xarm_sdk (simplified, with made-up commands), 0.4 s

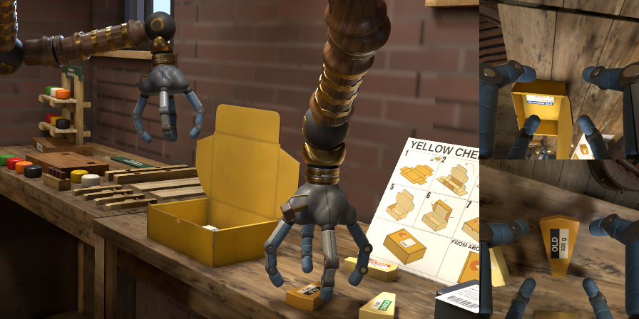R 545 -299 44, 1 1 -100, 36 93 1, 122, tips 0 -70 179, 71 0 179, 0 71 179, -71 0 179. L 523 350 227, 4 -20 -98, 49 86 -16, 98, tips 0 59 179, 58 0 178, 0 -59 178, -59 0 178. Base. Camera -165 -1270 452, 48 86 -16, 88 -48 4
right.set_servo_cartesian([545.3, -298.9, 44.2, 179.6, 0.2, 158.8])
right.set_gripper_position(529)
right.move_thumb(0.0, -70.5, 178.7)
right.move_index(70.8, -0.2, 178.8)
right.move_middle(0.0, 70.8, 178.8)
right.move_ring(-71.0, 0.1, 178.9)
left.set_servo_cartesian([522.7, 349.5, 227.1, -170.9, 7.8, 151.2])
left.set_gripper_position(427)
left.move_thumb(0.0, 58.9, 178.5)
left.move_index(58.5, 0.0, 178.3)
left.move_middle(0.0, -58.8, 178.2)
left.move_ring(-59.1, -0.1, 178.5)
base.move(0.0, 0.0, 0.0)

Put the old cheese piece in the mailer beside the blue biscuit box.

right.set_servo_cartesian([544.7, -298.9, 21.3, 179.9, 0.0, 158.9])
right.set_gripper_position(467)
right.move_thumb(0.0, -62.4, 178.7)
right.move_index(63.2, -0.2, 178.8)
right.move_middle(0.0, 63.2, 178.8)
right.move_ring(-63.4, 0.1, 178.9)
left.set_servo_cartesian([521.3, 349.8, 227.3, -170.8, 7.8, 151.2])
left.set_gripper_position(428)
left.move_thumb(0.0, 59.4, 178.5)
left.move_index(58.5, 0.1, 178.3)
left.move_middle(0.3, -59.3, 178.1)
left.move_ring(-58.9, -0.2, 178.5)
base.move(0.1, 0.0, 0.0)
